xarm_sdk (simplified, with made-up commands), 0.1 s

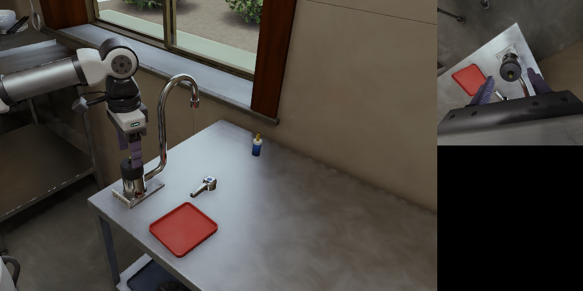R 605 256 127, -1 0 -100, 19 98 0, 71. Base. Camera 306 -305 584, 60 56 -57, 71 -70 5
arm.set_servo_cartesian([605.2, 255.9, 127.0, -179.8, -0.5, 169.0])
arm.set_gripper_position(547)
base.move(0.0, 0.0, 0.0)

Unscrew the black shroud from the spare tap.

arm.set_servo_cartesian([606.6, 256.3, 103.0, -179.8, -0.4, 169.1])
